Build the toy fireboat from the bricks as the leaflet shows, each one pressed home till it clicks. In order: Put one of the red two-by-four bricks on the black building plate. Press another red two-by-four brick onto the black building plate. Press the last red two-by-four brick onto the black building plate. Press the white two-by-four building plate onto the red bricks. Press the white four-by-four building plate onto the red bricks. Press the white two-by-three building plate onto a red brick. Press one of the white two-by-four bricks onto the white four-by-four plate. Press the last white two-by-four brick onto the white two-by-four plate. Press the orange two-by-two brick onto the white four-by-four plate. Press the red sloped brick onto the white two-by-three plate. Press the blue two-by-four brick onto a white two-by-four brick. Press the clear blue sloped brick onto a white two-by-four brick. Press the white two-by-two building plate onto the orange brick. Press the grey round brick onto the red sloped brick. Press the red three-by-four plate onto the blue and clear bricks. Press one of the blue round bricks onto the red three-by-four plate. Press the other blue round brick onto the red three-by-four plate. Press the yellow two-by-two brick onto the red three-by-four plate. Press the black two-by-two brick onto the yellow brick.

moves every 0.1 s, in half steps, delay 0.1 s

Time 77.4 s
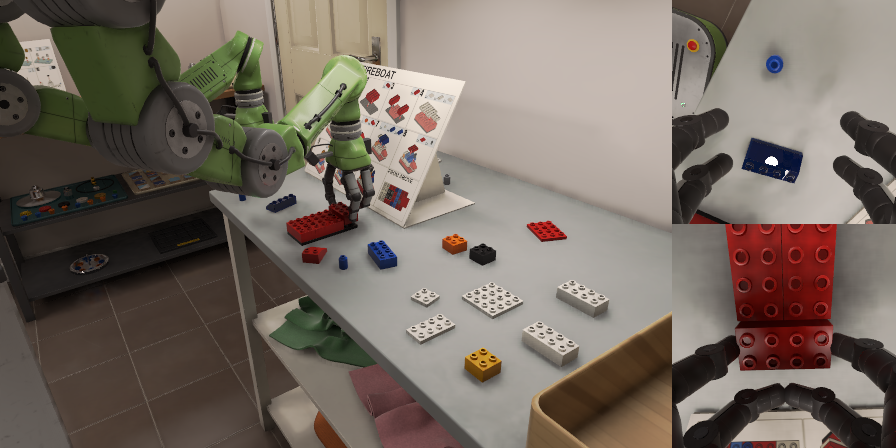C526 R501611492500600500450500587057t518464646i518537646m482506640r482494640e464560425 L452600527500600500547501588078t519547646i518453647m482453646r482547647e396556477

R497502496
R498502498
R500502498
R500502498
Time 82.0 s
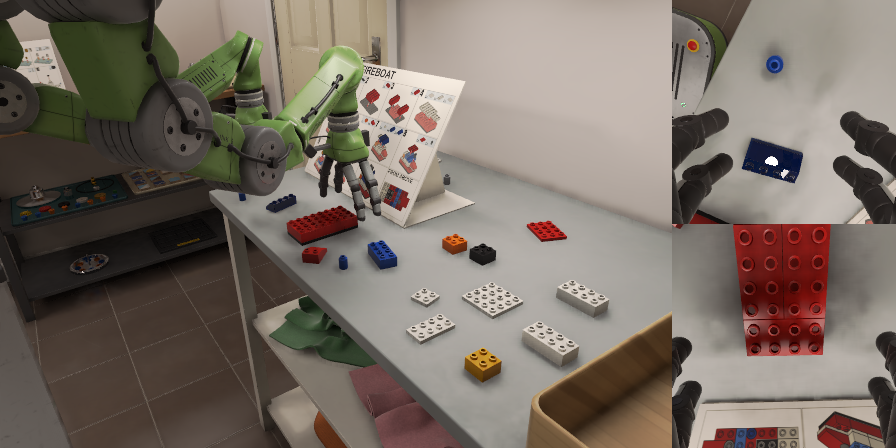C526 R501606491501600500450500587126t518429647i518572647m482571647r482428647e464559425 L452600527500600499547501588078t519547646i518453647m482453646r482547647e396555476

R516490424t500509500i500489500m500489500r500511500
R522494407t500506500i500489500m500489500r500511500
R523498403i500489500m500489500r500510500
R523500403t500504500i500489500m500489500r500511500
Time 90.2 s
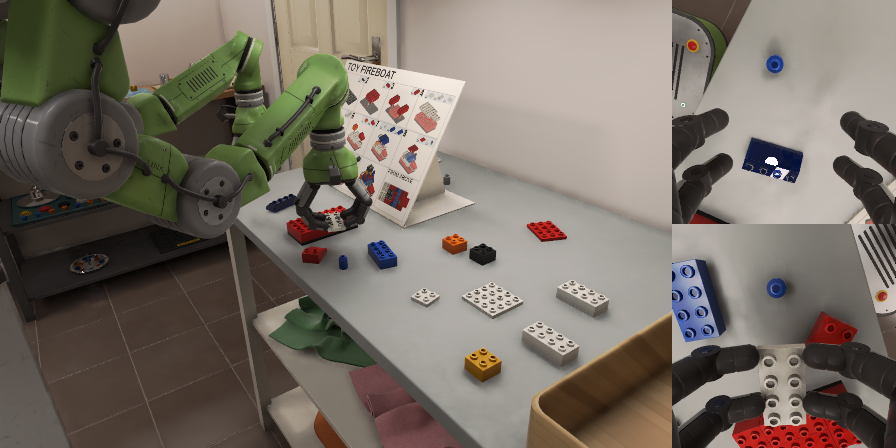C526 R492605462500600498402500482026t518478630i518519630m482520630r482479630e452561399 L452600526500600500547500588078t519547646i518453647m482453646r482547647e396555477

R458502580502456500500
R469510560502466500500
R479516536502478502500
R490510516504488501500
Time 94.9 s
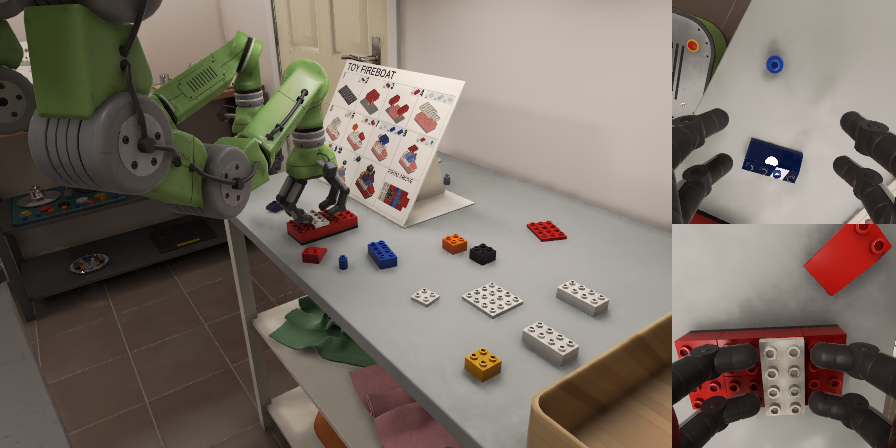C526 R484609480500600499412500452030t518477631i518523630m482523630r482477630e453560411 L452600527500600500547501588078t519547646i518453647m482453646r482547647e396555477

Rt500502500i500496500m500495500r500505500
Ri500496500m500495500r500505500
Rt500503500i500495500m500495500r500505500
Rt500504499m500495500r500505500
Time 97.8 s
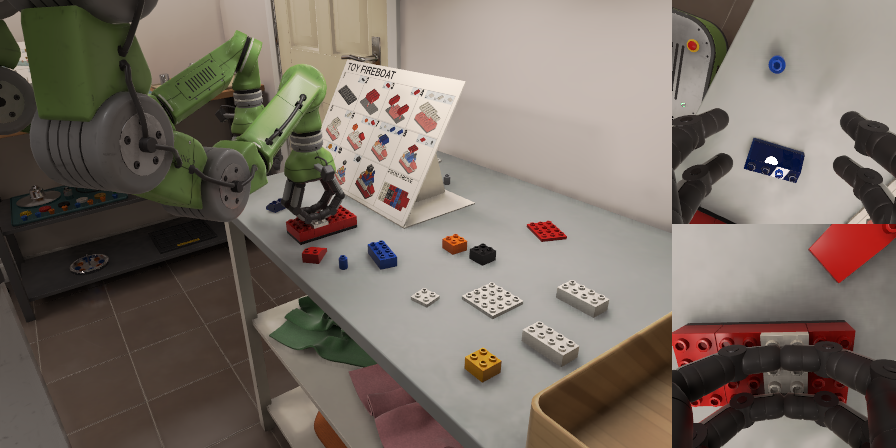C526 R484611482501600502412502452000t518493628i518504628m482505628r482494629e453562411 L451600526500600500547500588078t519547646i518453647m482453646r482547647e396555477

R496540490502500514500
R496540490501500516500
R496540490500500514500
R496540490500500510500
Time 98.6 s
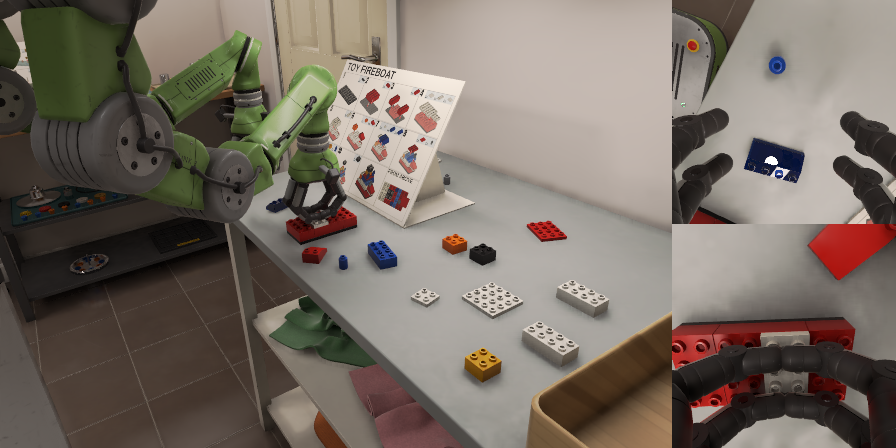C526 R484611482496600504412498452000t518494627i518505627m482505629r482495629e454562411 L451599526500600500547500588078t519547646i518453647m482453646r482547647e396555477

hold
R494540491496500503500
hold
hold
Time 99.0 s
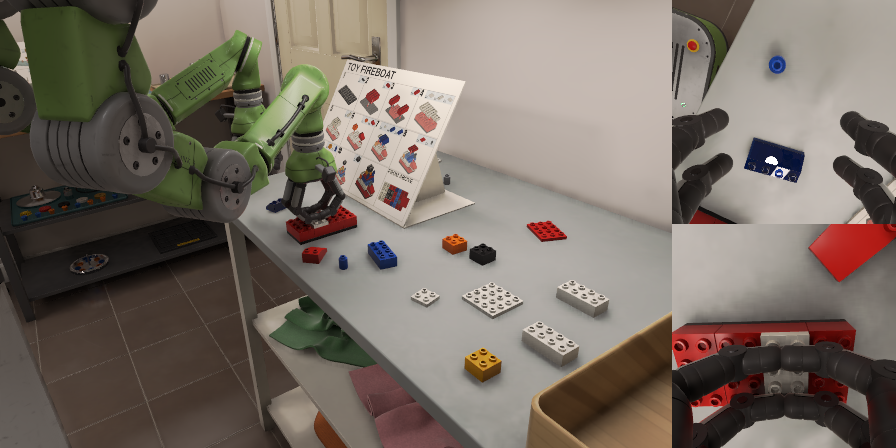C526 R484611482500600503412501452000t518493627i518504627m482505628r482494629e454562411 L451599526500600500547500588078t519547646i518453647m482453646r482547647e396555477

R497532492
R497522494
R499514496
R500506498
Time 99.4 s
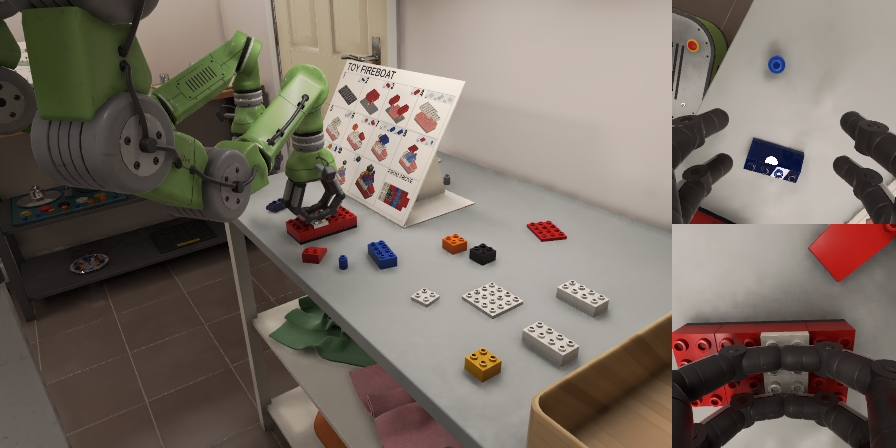C526 R484611482499600502412500452000t518493628i518504628m482505629r482494629e454562411 L451600526500600500547500588078t519547646i518453647m482453646r482547647e396555477

R500502498
R500500498
R500496498
R500492498
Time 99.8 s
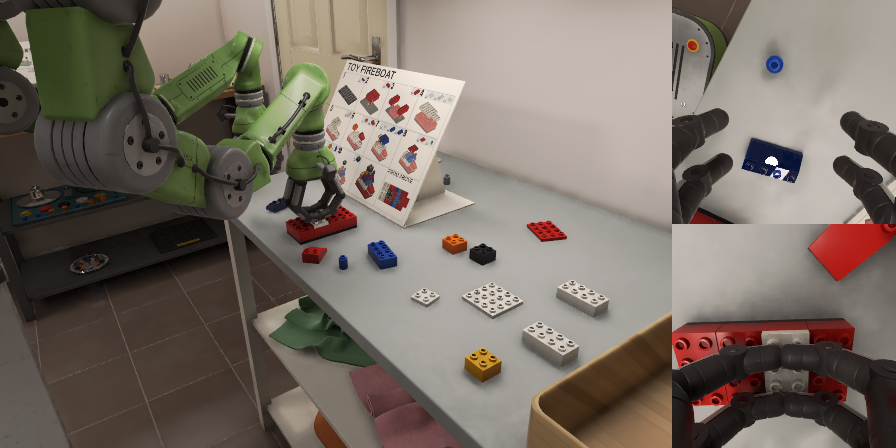C526 R484610482499600501412499452000t518493629i518504629m482505630r482494630e454561412 L452600527500600499547501588078t519547646i518453647m482453646r482547647e396555477

R498494498t500504498m500491496
R496498499498500498500t500505497m500491495
R494502501
R496504501500500498500
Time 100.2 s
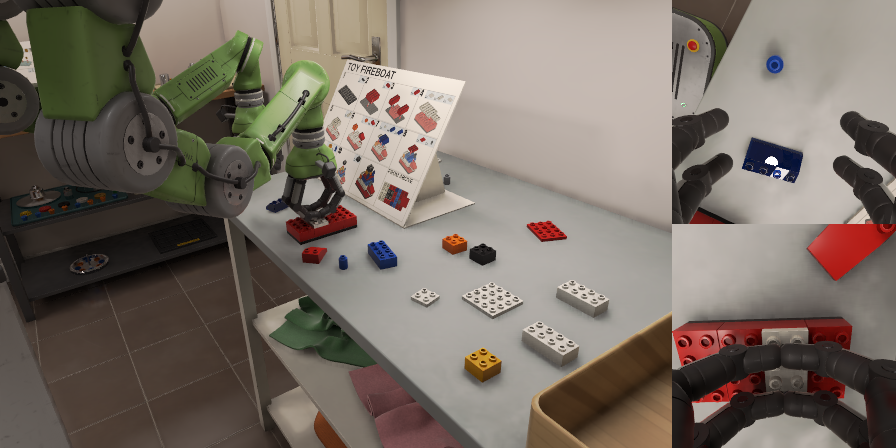C526 R483610482499600500412499452000t518493630i518504630m482505631r482494631e454561412 L452600527500600500547501588078t519547646i518453647m482453646r482547647e396555476

R498508498
R498512498
R497514496t500501499i500498499m500496498r500505498
R497518494t500503499i500495497m500493497r500507497
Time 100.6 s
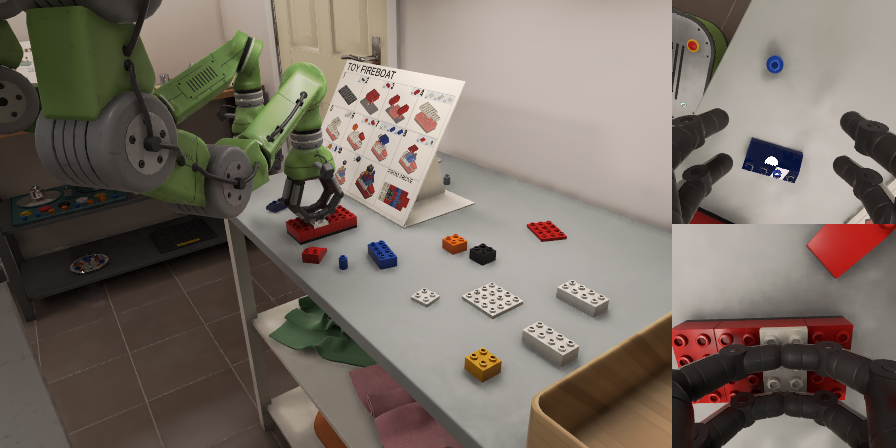C526 R483611482500600501412500453000t518493630i518504630m482505630r482494630e454561412 L452600526500600500547500588078t519547646i518453647m482453646r482547647e396555477

R497522494t500505498i500492496m500491495r500510495
R497528494
R497532492
R497536492
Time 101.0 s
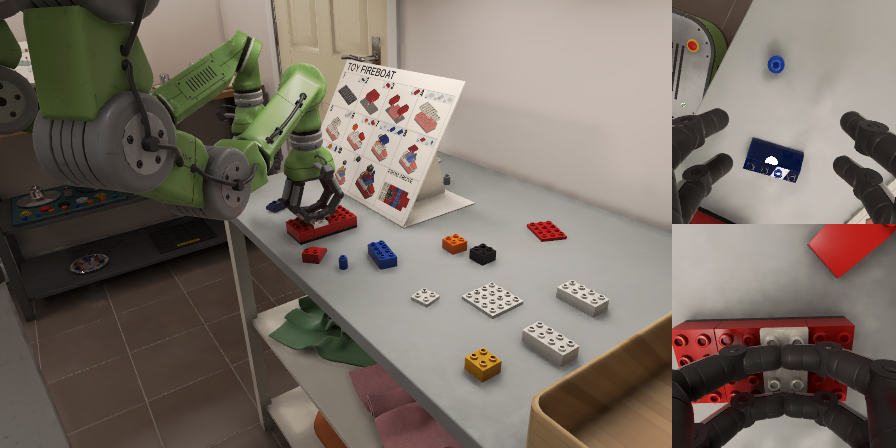C526 R483611483501600502412501452000t518493629i518504629m482505629r482495630e454562412 L451599526500600500547500588078t519547646i518453647m482453646r482547647e396555477

hold
R494536491t500504499
hold
hold
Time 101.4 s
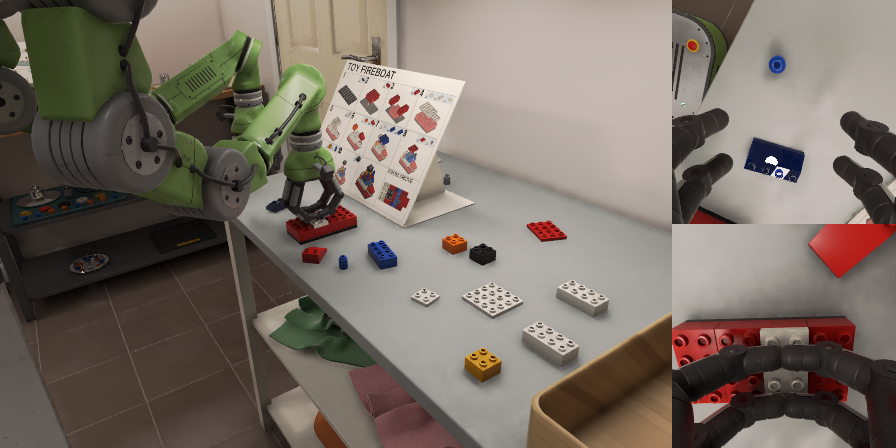C526 R483611483501600502412502453000t518493628i518504628m482505629r482494629e454562412 L451599526500600500547500588078t519547646i518453647m482453646r482547647e396555477

R494540491490500500500i500493498
R494542491483500497500
R494542491481498497500r500509497
R494542491484498499500m500491498
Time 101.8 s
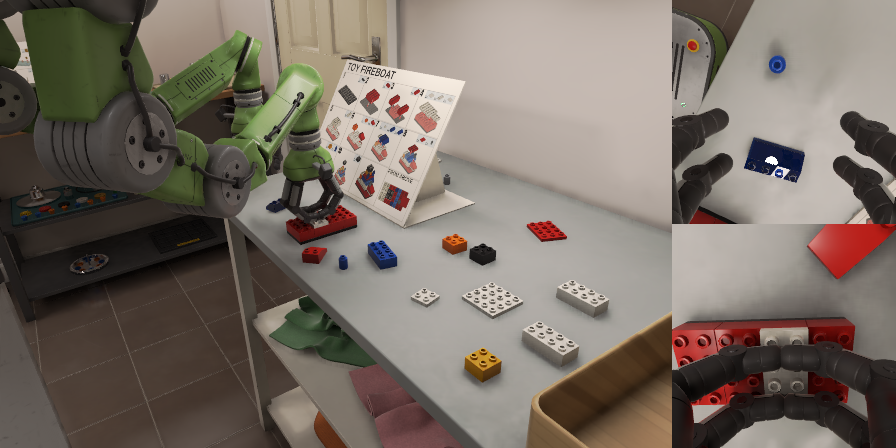C526 R483611483503600498412502453000t518493629i518504629m482505627r482494628e454561414 L451599526500600500547500588078t519547646i518453647m482453646r482547647e396555477

R494542491486500500500i500493497m500491499
R494542491490500502500
R496542490499500504500
R496542490505500507500
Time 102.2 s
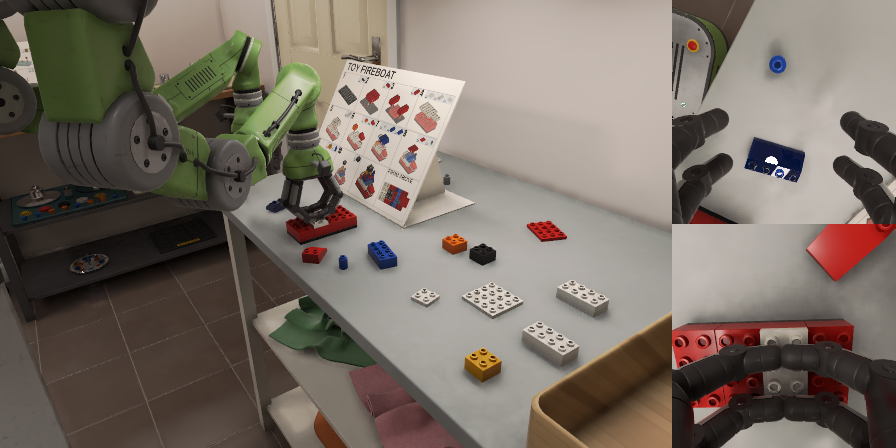C526 R483611482504600495412501453000t518493629i518504629m482505626r482494627e454560415 L451599526500600500547500588078t519547646i518453647m482453646r482547647e396555477

R496542490503498506500
hold
hold
R497532492e497498496 Le500502500
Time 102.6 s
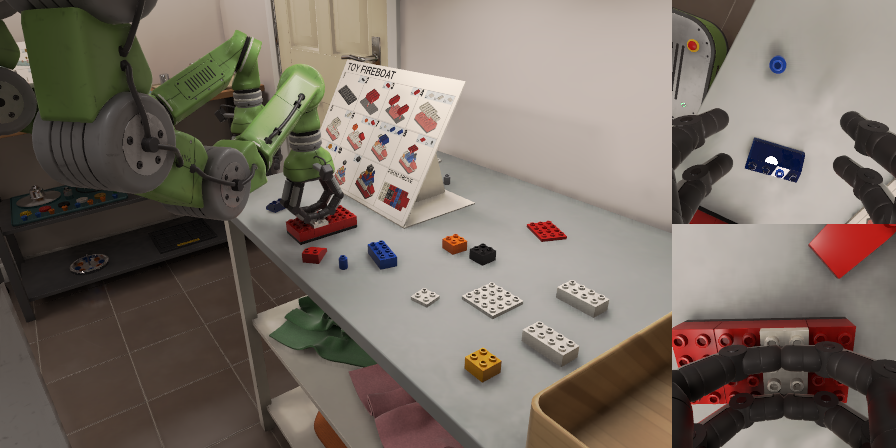C526 R483611483502600501412502452000t518493628i518504628m482505628r482494628e454562413 L451599526500600500547500588078t519547646i518453647m482453646r482547647e396555477

R497524494
R497514496
R500508498
R500504498
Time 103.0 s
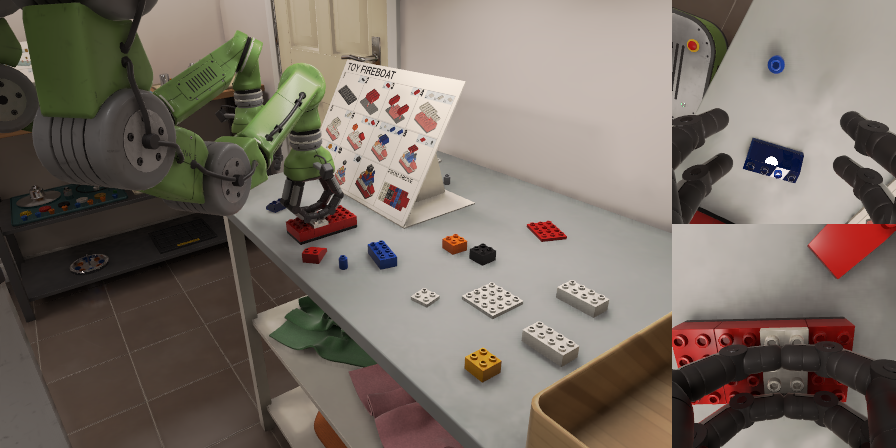C526 R483611483501600500412501452000t518493629i518504629m482505628r482494629e454560413 L451600526500600500547500588078t519547646i518453647m482453646r482547647e396556477

R500500498
R500496498r500509496
R500492498
hold
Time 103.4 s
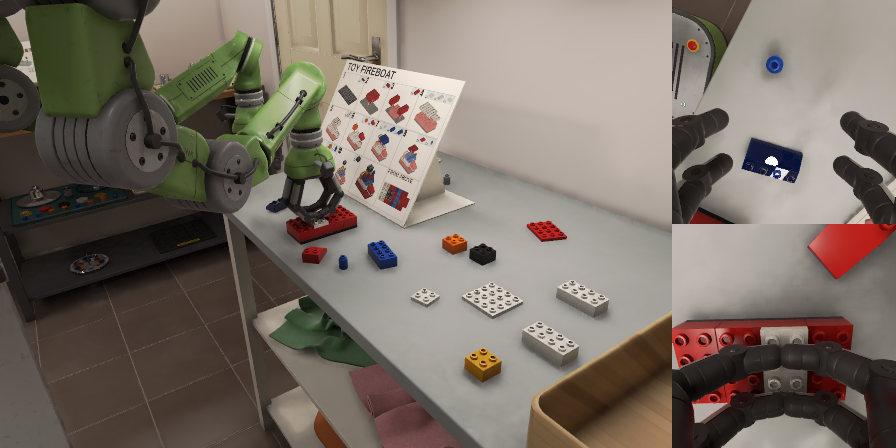C526 R483610483501600498412500452000t518493630i518504630m482505630r482494630e454560413 L452600527500600499547501588078t519547646i518453647m482453646r482547647e396556477

R498498498502500500500m500491495
R495502497502500502500
R497504496502500502500
R500508498
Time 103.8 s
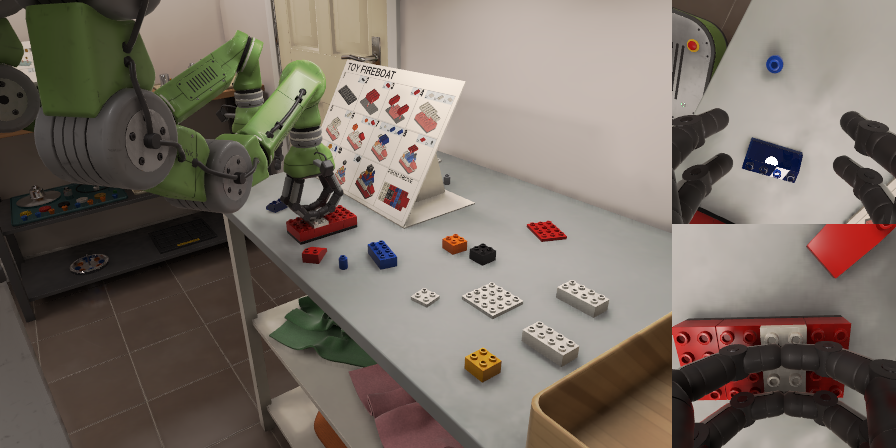C526 R483610483500600499412500452000t518493630i518504630m482505630r482494631e454560413 L452600527500600500547500588078t519547646i518453647m482453646r482547647e396556477

R500512498t500501499i500498499m500496498r500505498
R497514496t500500499r500504498
R497518494t500501499i500497498m500495498r500505498
R497522494t500504498i500494497m500492496r500508496
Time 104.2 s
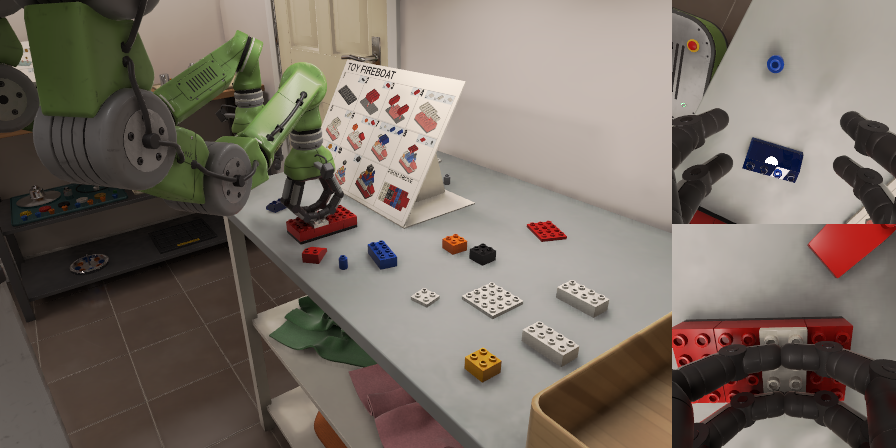C526 R483611483500600501412500452000t518493630i518505630m482505630r482494630e454560412 L451600526500600500547500588078t519547646i518453647m482453646r482547647e396556477

R497528492t500505498i500492497m500490496r500510496
R497532492
R496536490i500493497
hold
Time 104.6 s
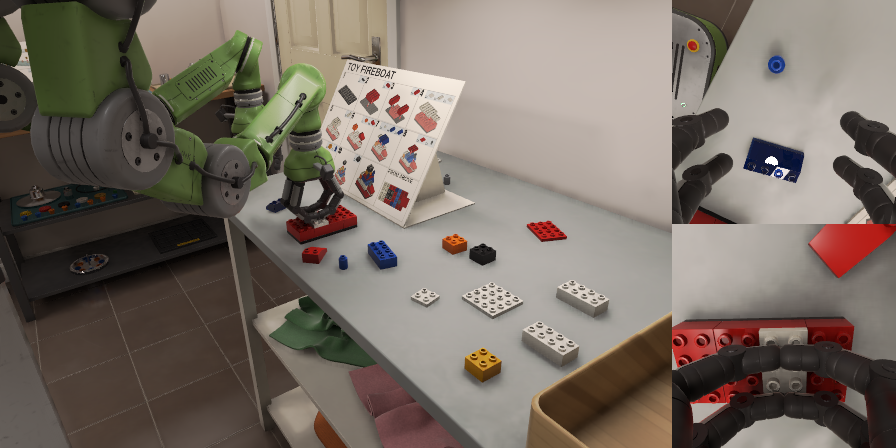C526 R483611483501600502412501452000t518493629i518504628m482505629r482494629e453561412 L451600526500600500547500588078t519547646i518453647m482453646r482547647e396556477

Rm500491497
hold
hold
R494540491491500497500
R494544491489500492500
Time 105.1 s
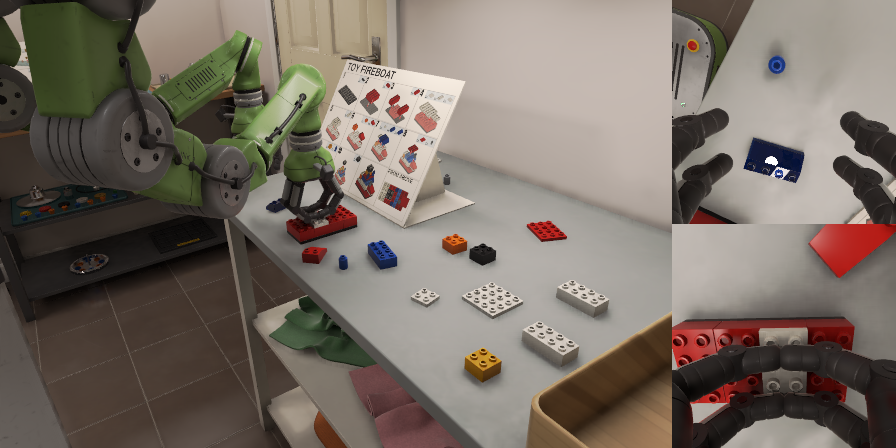C526 R483611483501600502412502452000t518493628i518504628m482505629r482494629e453561412 L451599526500600500547500588078t519547646i518453647m482453646r482547647e396556477

R494544491486500490500
R494544491487500492500
R496544490487500496500r500510498
R496544490490502500500
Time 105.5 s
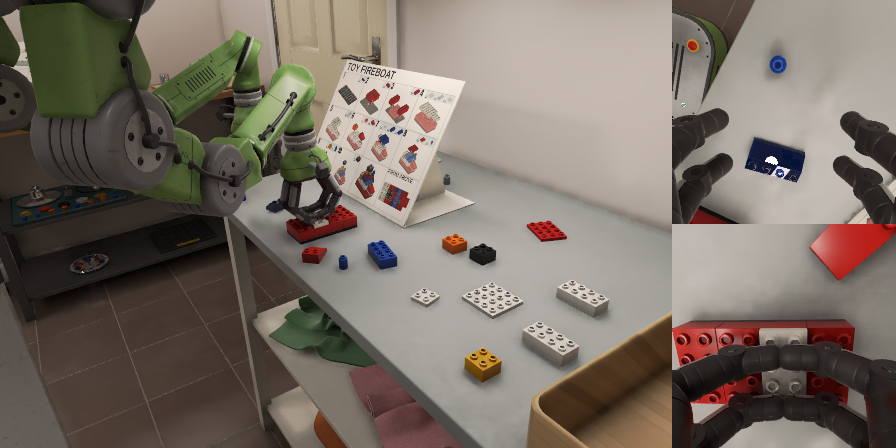C526 R483611483508600498413506452000t518493629i518504629m482505627r482494627e452561413 L451599526500600500547500588078t519547646i518453647m482453646r482547647e396556477

R496544490497502507500
R496544488500500512500
R496544490497500509500
hold
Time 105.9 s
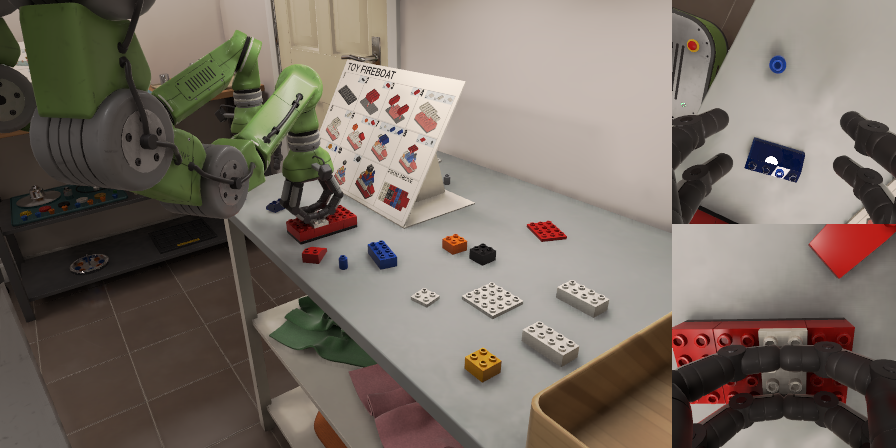C526 R483611483502600501412503452000t518493628i518504627m482505627r482494628e453561412 L451599526500600500547500588078t519547646i518453647m482453646r482547647e396556477

R496544490494500501500
hold
R496542490t500499503i500501503m500501503r500500503
R497534492t500502503i500500503m500499503r500502503
R497524494
R497516496
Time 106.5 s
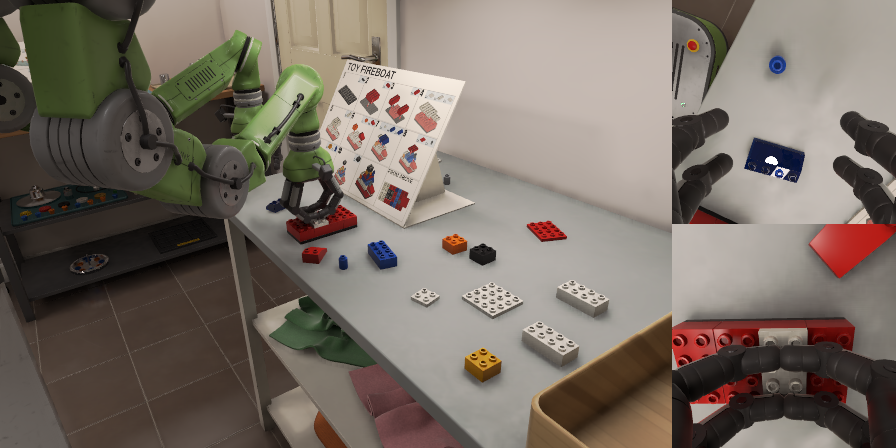C526 R483611483502600501412503452000t518493628i518504628m482505628r482494628e453561412 L451599526500600500547500588078t519547646i518453647m482453646r482547647e396556477

R497508496t500500502i500502502m500501502r500499502
R500506498t500501500i500497500m500498500r500502500
R500502498t500503498i500493497m500494497r500506497
R500496498t500504497i500491495m500491496r500508496
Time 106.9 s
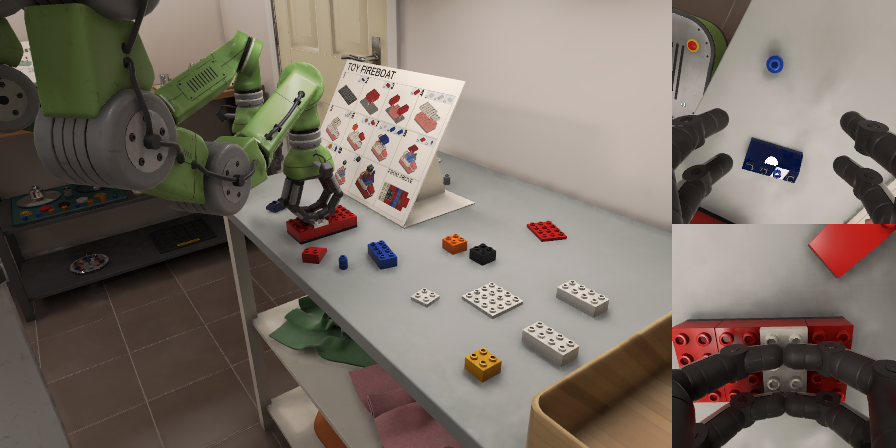C526 R483610483502600499412501452000t518493630i518506630m482507630r482494630e453560413 L452600527500600500547501588078t519547646i518453647m482453646r482547647e396556477

R498486498m500492496
R498472498t500500498i500498497m500498497r500502497
R503468493t500500499i500500499m500500499r500500499
R522472474t500492501i500510501m500508501r500491500
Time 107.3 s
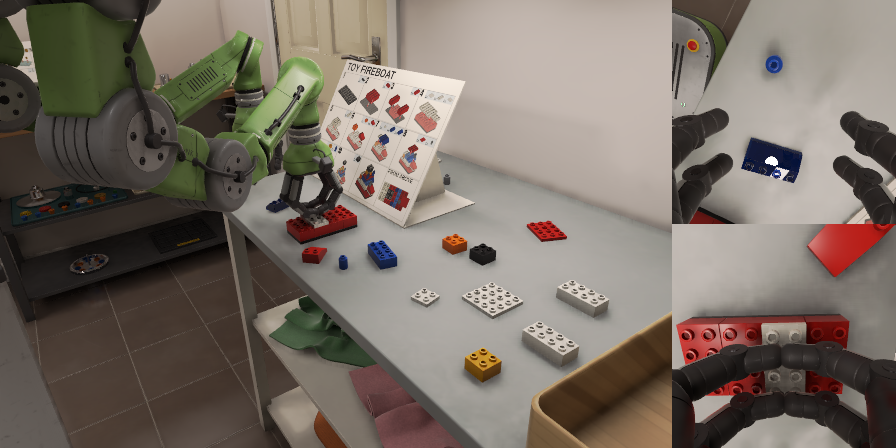C526 R483607483502600499412501452000t518493630i518505630m482506630r482494630e453559413 L452600527500600499547501588078t519547646i518453647m482453646r482547647e396556477

R545480452t500487502i500515501m500514501r500486501
R561490438t500483501i500519501m500518501r500482501
R568498432t500482500i500520501m500520501r500481501
R570500430500498500500t500484504i500519507m500519507r500481507
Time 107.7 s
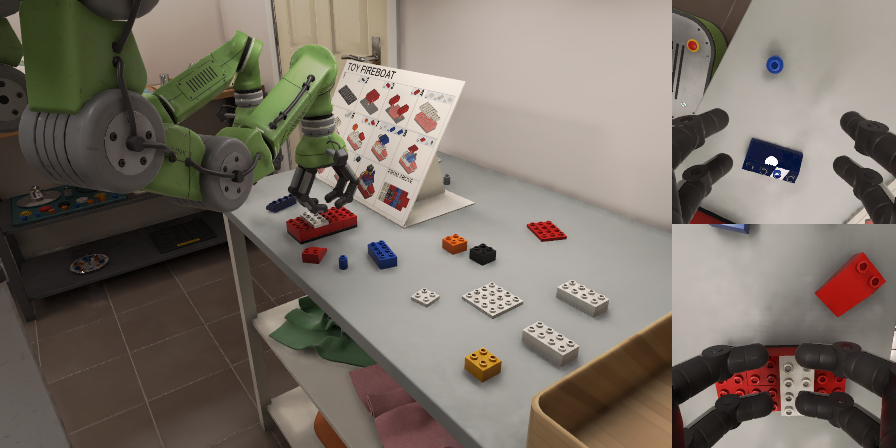C526 R492603474502600499412501452021t518480631i518518630m482518630r482482630e455557408 L452600527500600499547501588078t519547646i518453647m482453646r482547647e396556477

R570500430t500485511i500518514m500518514r500482514
R570502430t500486514i500515514m500515514r500484514
R570500430i500509509m500509509r500491509
R570500428t500496505
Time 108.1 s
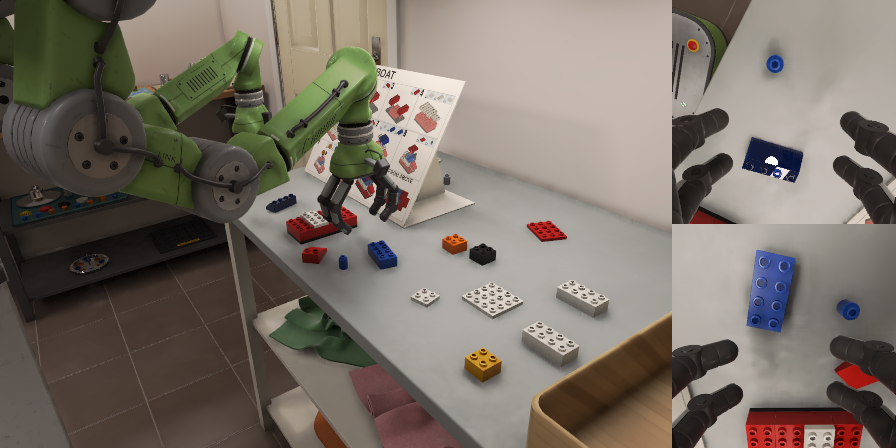C526 R507603459501600500413501451066t518460642i518542643m482541643r482458643e457557402 L452600526500600499547501588078t519547646i518453647m482453646r482547647e396556477

R570502428500500500500t500498502
R570502430500498500500t500499500
R570500432
R570502430
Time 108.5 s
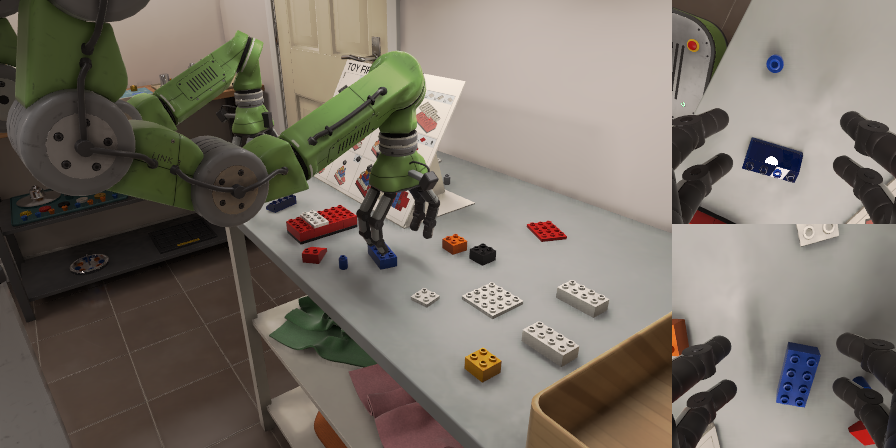C526 R523603443500600500413500451074t518455647i518545647m482545647r482455647e462556399 L452600526500600500547500588078t519547646i518453647m482453646r482547647e396556477

R568502430
R568502430
R568504430
R565504435500498500500
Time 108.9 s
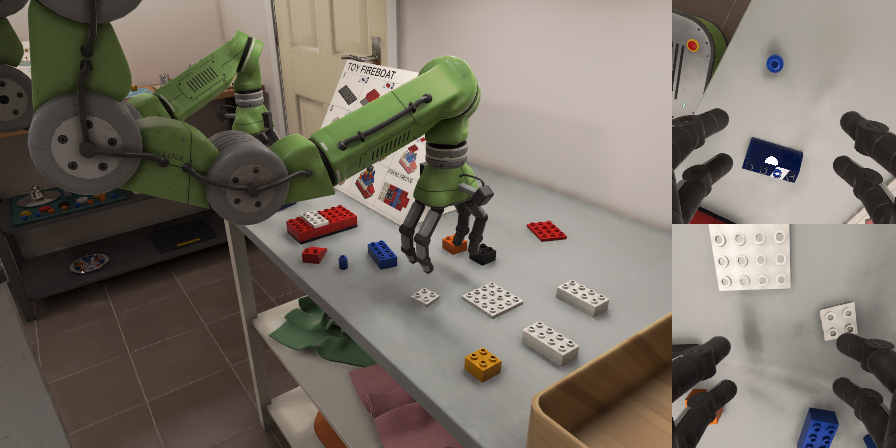C526 R539604428500600500413500450074t518455646i518545647m482545647r482455647e469555397 L452600526500600500547500588078t519547646i518453647m482453646r482547647e396556477

R558504442
R543502455
R529502467
R514500484
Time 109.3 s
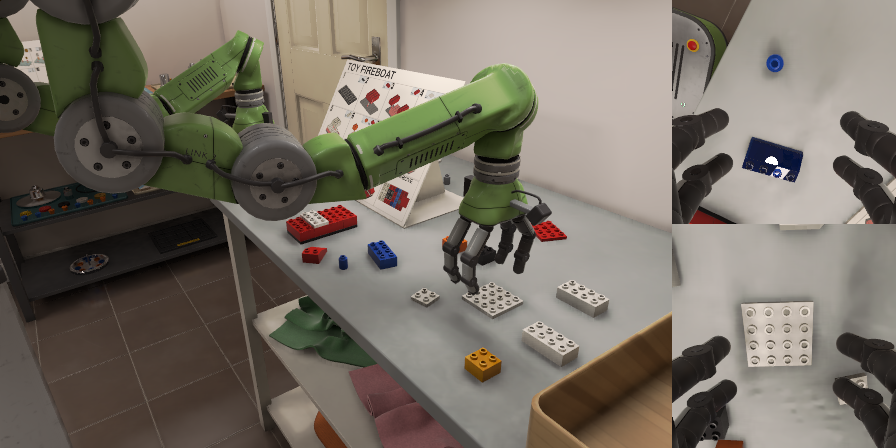C526 R551605415499600501414499450074t518455646i518545647m482545647r482455647e478553395 L452600526500600500547500588078t519547646i518453647m482453646r482547647e396556477

hold
hold
hold
hold
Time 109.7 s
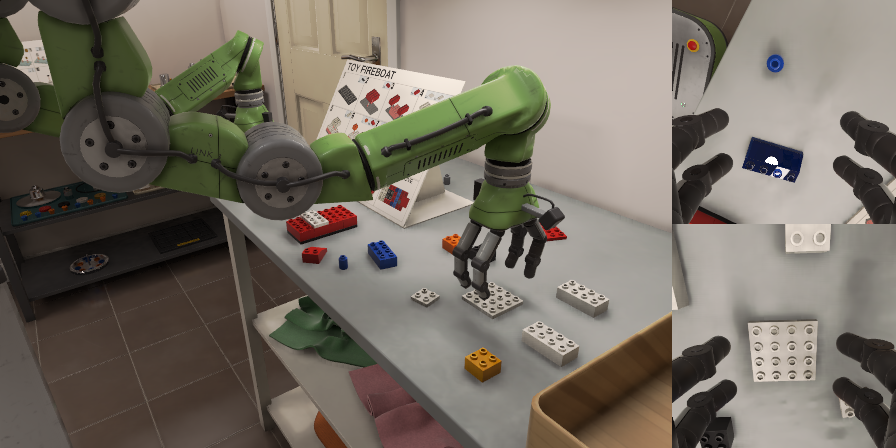C526 R553605413500600500414500450074t518455646i518545647m482545647r482455647e479553394 L452600526500600500547500588078t519547646i518453647m482453646r482547647e396556477

R495508505
R494520511
R493528509e496522503
R496530503500500498500
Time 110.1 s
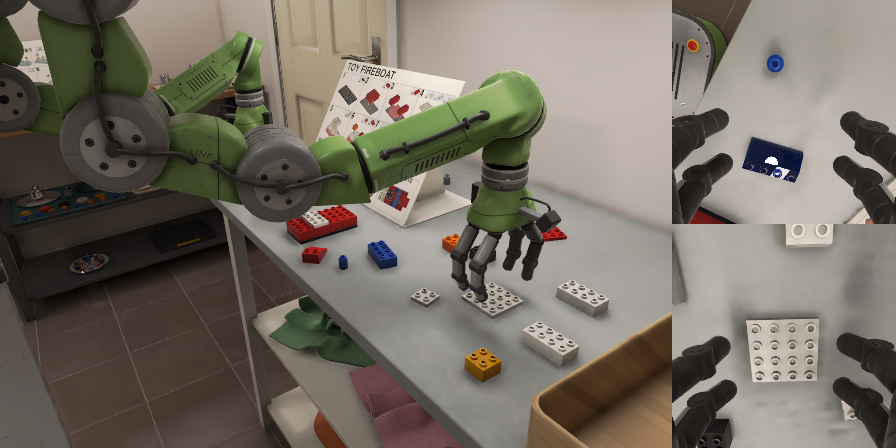C526 R553608414500600500414500450074t518455646i518545647m482545647r482455647e479554395 L452600526500600500547500588078t519547646i518453647m482453646r482547647e396556477

R498530500
R498522500
R496516499
R498508498t500503498i500497498m500497498r500503498
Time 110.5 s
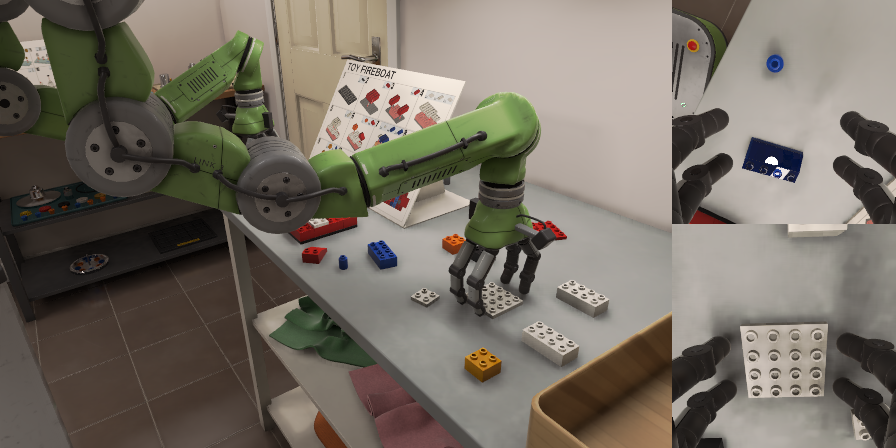C526 R553614415500600500414500450074t518455646i518545647m482545647r482455647e478557395 L452600526500600500547500588078t519547646i518453647m482453646r482547647e396556477

R498506500t500505495i500495495m500495495r500505495
R498510500t500506493i500494494m500494494r500505493
R500510500t500505493i500495493m500494493r500504493
R500508498t500504494i500495493m500495493r500504493
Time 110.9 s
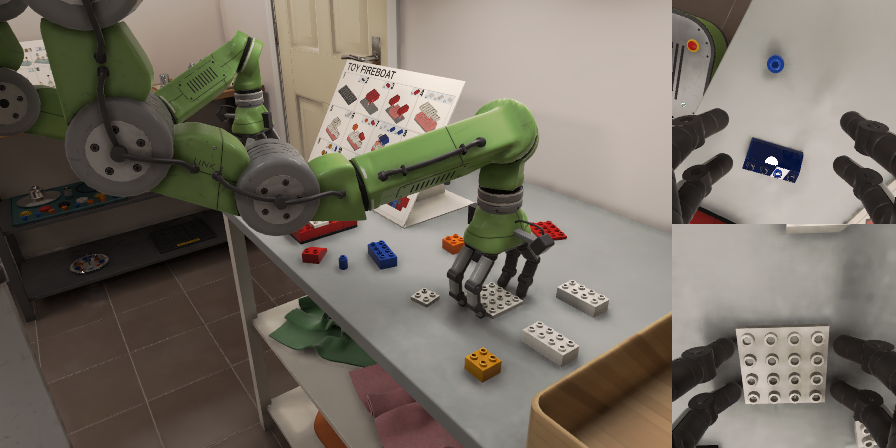C526 R553616415500600500414500450065t518460642i518541642m482541642r482460642e478558395 L452600526500600500547500588078t519547646i518453647m482453646r482547647e396556477

Ri500495493m500495493r500504493
Rt500502501i500498501m500498501r500502501
R498500500t500502504i500495502m500495502r500505502
Rt500503504i500495503m500494503r500505503
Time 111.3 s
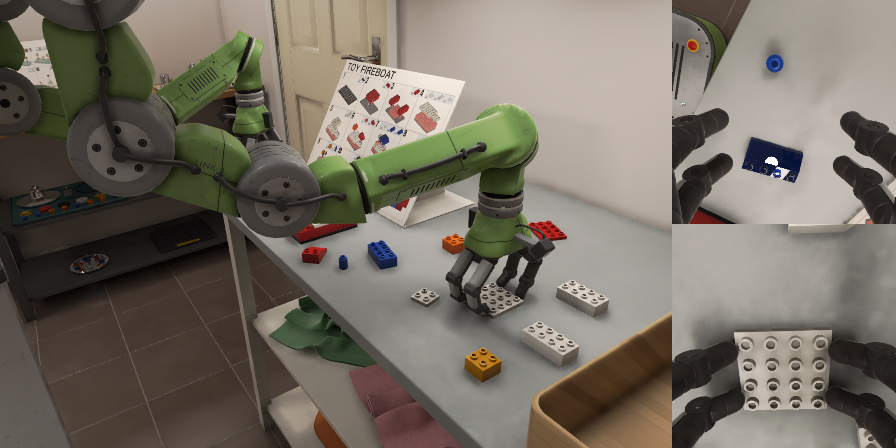C526 R553617414500600500414500450058t518463637i518537635m482537635r482464635e478558395 L452600526500600500547501588078t519547646i518453647m482453646r482547647e396556477

Ri500494501
Rt500504500
hold
hold
hold
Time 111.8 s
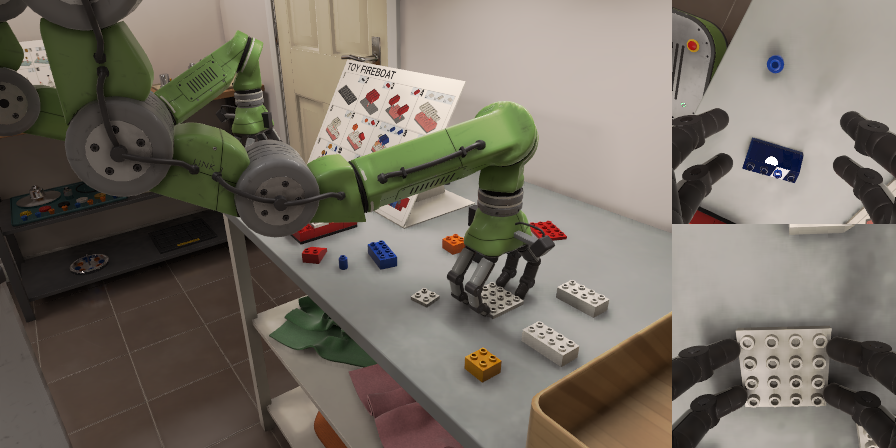C526 R553617415501600500414501450057t518463641i518536639m482536639r482465639e478558395 L452600526500600500547500588078t519547646i518453647m482453646r482547647e396556477

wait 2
R496504499
R496498499
R498490498
R498482500
R498476500t500503498i500495497m500495497r500505497
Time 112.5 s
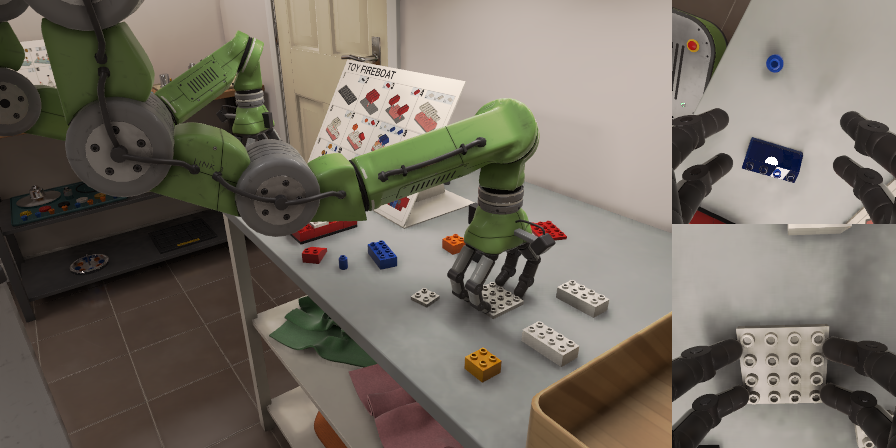C526 R553615415500600500414500450052t518465640i518533639m482533639r482466639e478558395 L452600526500600500547501588078t519547646i518453647m482453646r482547647e396556477

R498466498i500494497m500494497r500507497
R498458498t500503499i500493497m500493497r500508497
R498460498t500503498i500495497m500495497r500506497
R498466500t500503498i500496497m500496497r500504497
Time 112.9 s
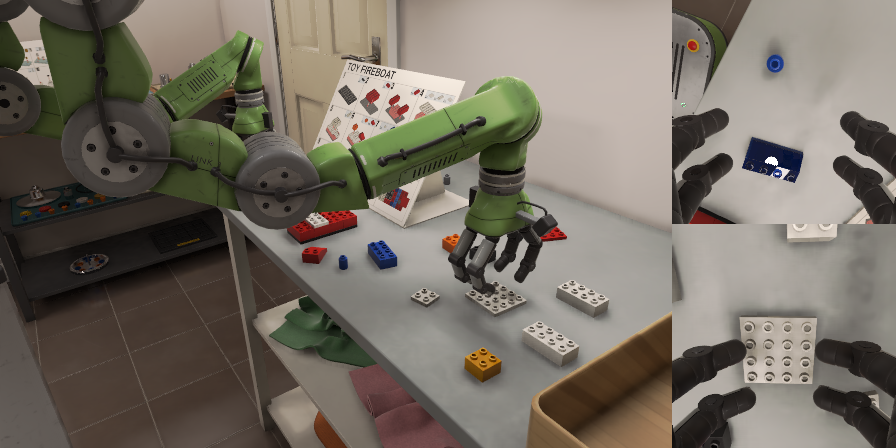C526 R553608414501600500414501450043t518468639i518527636m482528636r482472636e478556395 L452600526500600500547500588078t519547646i518453647m482453646r482547647e396556477

R498480500t500497495i500505495m500504495r500496495
R498492500t500500493i500503496m500503496r500497496
Ri500497498m500497498r500503498
Rt500503497
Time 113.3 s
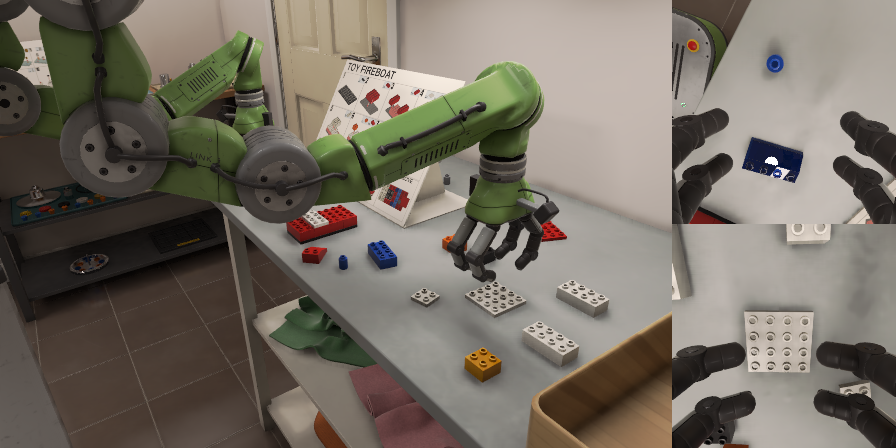C526 R553604415500600500414500450044t518469632i518528631m482528631r482472631e479554395 L452600526500600500547500588078t519547646i518453647m482453646r482547647e396556477

Rt500503499i500495500
Rt500503500i500495500m500495500r500505500
Rt500506500i500495500m500495500r500505500
R496498499i500495500m500495500r500505500
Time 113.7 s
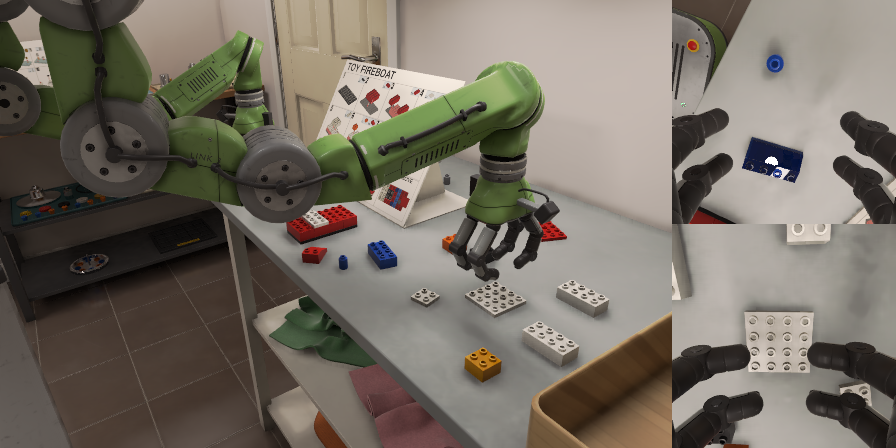C526 R553604415500600500414500450033t518472631i518522631m482522631r482478631e479554395 L452600526500600500547500588078t519547646i518453647m482453646r482547647e396556477

Rt500505500i500495500m500495500r500505500
Rt500504500i500495500m500495500r500505500
Rt500504500i500495500m500495500r500505500
Rt500505500i500495500m500495500r500505500
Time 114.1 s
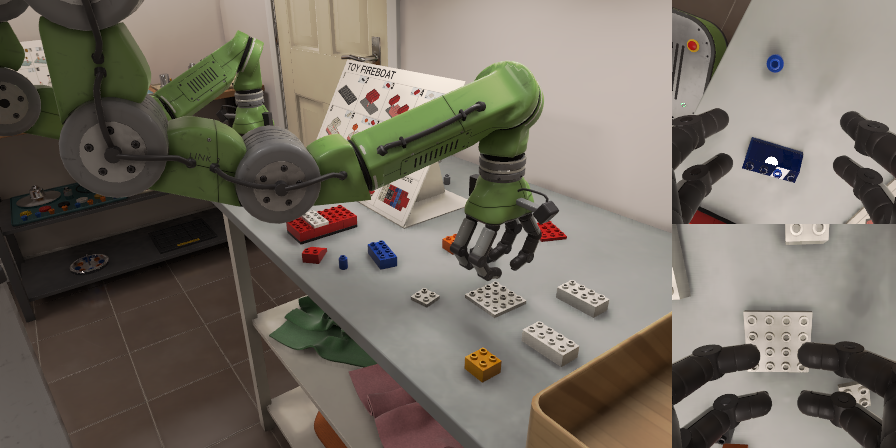C526 R553604414500600500414500450021t518479631i518516631m482516631r482484631e478554395 L452600526500600500547500588078t519547646i518453647m482453646r482547647e396556477

Rt500505500i500495500m500495500r500505500
Rt500505500i500495500m500495500r500505500
Rt500505500i500495500m500495500r500505500
Rt500505500i500495500m500495500r500505500
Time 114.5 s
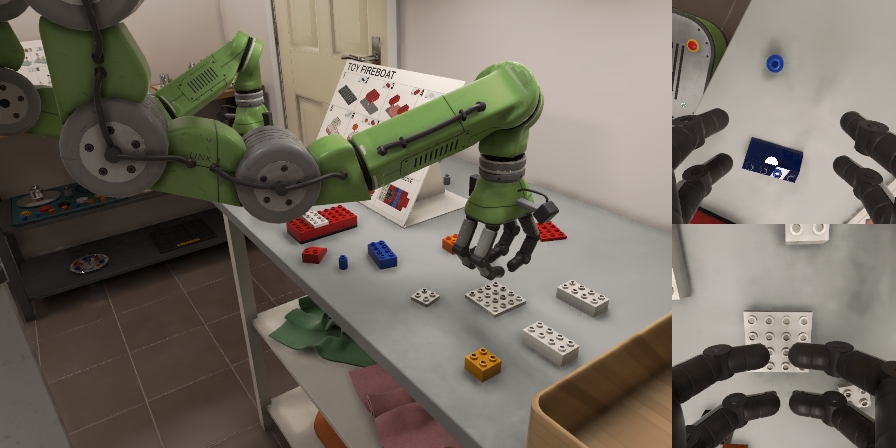C526 R553604414500600500414500450009t518485631i518510631m482510631r482490631e478554395 L452600526500600500547500588078t519547646i518453647m482453646r482547647e396556477

Rt500505500i500495500m500495500r500505500
Rt500505500
R500500498t500497500i500508500m500507500r500493500
R503504493t500490500i500515500m500513499r500487499
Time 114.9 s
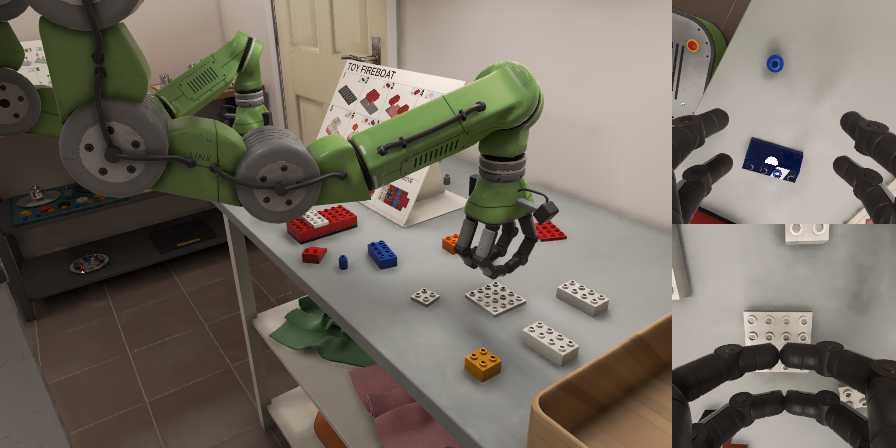C526 R553604414500600500414500450000t518490631i518505631m482507632r482493632e478554395 L452600526500600500547500588078t519547646i518453647m482453646r482547647e396556477

R503504491500498502500t500485500i500519500m500518499r500482499
Rt500483500i500519500m500520500r500481500
R500500498500500500500t500483505i500519506m500520506r500481506
Rt500485510i500519513m500517512r500483512
